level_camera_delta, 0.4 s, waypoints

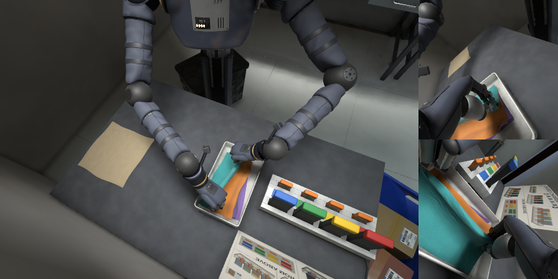R -32 837 188, -12 97 -23, 89 0 -45, 0, tips 14 39 125, 24 49 125, 4 49 126, -10 43 56, -22 42 50. L 80 829 365, 0 100 0, 89 0 -46, 0, tips 14 -43 123, 23 -55 125, 6 -56 124, -10 -43 56, -22 -42 51. Base. Camera 891, -5 88 48, 100 6 0

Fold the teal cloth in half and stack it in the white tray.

R523516488500500500501t503521492i496490496m501491495r500500500l500500500 L524522488500500500500t503488496i498509497m500506497r500500500l501501500 B500500500
